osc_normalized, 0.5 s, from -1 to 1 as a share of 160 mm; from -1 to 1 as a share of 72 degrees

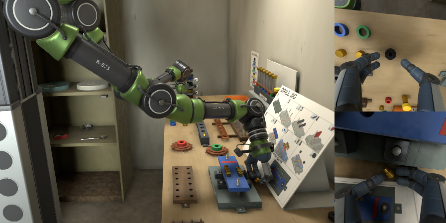R 683 -82 1, 1 0 -100, -19 98 0, 22, tips 0 -20 129, 12 19 131, -12 19 131. L 485 655 58, 1 0 -100, 4 100 0, 45, tips 0 32 145, 12 -31 147, -12 -31 147. Base. Camera 372 -987 531, 2 96 -29, 100 -3 -4

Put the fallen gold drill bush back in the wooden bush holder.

[0.000, -0.005, -0.010, 0.000, 0.000, 0.000, 0.81, 0.000, 0.025, 0.003, 0.000, -0.037, 0.000, 0.000, -0.027, -0.001, 0.000, 0.000, 0.000, 0.000, 0.000, 0.000, 0.27, 0.000, 0.000, 0.000, 0.000, 0.000, 0.000, 0.000, 0.000, 0.000, 0.000, 0.000, 0.000]
